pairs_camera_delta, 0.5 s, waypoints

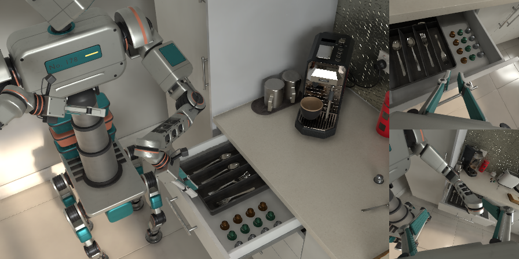R -338 -57 1541, 72 9 68, 68 6 -73, 144. L -8 223 1726, 58 61 54, -6 69 -72, 22. Camera 1512, -5 -72 -69

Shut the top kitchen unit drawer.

R: position x=+0 y=+0 z=+0 grip=+1 | L: position x=-97 y=+63 z=-6 rotation rx=+0.9 ry=+12.3 rz=+12.4
